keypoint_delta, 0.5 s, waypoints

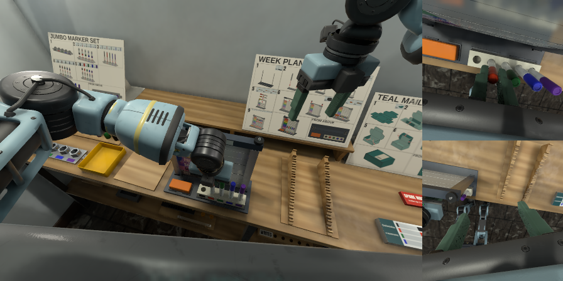R 226 246 306, 1 100 0, 99 0 14, 80. L 4 499 276, 4 98 17, 97 0 -26, 16. Base. Head 4 48. Camera 627, 0 74 67, 100 0 0

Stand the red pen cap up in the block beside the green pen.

R500500500 L500500500511500497489500503 B500500500
